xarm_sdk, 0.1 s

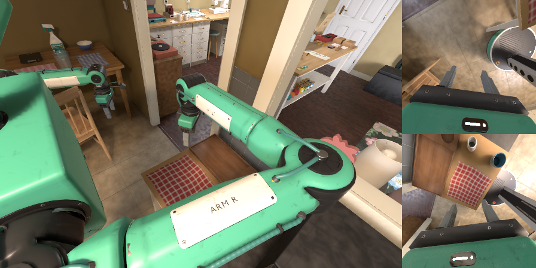R 474 19 365, 0 -1 -100, -80 -60 1, 61. L 303 491 231, 0 -1 -100, -52 -85 1, 61. Base. Camera 198 -358 855, 46 53 -71, 80 -60 8
right.set_servo_cartesian([474.4, 19.2, 365.3, 179.6, -0.2, -53.4])
right.set_gripper_position(471)
left.set_servo_cartesian([303.0, 491.0, 230.9, 179.6, -0.3, -31.4])
left.set_gripper_position(471)
base.move(0.0, 0.0, 0.0)

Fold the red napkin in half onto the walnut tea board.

right.set_servo_cartesian([471.1, 6.6, 344.4, 179.6, -0.2, -61.9])
right.set_gripper_position(425)
left.set_servo_cartesian([289.0, 477.2, 198.8, 179.5, -0.3, -36.9])
left.set_gripper_position(425)
base.move(0.0, 0.1, 0.0)
